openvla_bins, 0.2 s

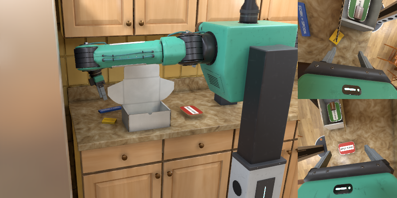R 236 -211 1748, -34 92 22, -32 -33 89, 110. L -244 -13 1607, 26 92 29, 36 19 -91, 73. Base. Camera 710, 1 -94 -34

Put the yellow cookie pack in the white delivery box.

128 128 128 128 128 128 255 106 136 156 134 157 126 170 128 128 128
